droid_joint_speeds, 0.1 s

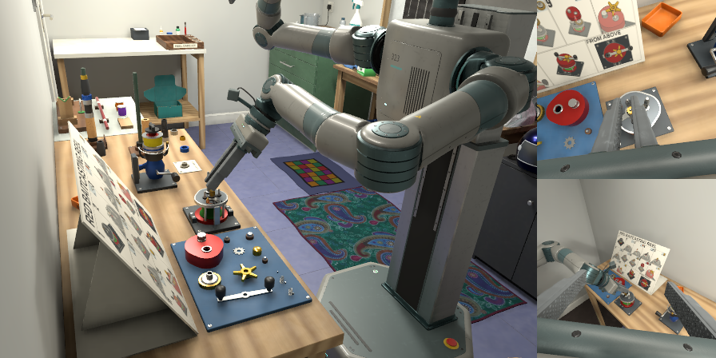R joints 74 70 -13 130 -72 77 34, 458 -267 497, 62 66 -42, 65 -73 -20, 128. L joints 82 21 -86 111 -134 87 80, 666 -6 106, 59 -10 -80, -17 -98 0, 15. Torso joints 626. Base. Camera 952 870 575, -40 -80 -45, -91 42 5

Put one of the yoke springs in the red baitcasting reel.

[-0.07, 0.03, 0.03, 0.02, 0.00, -0.04, -0.02, 0.00, 0.03, 0.45, -0.01, 0.34, 0.05, -0.03, 0.01, 0.79, 0.012, 0.000, 0.000, 0.00]
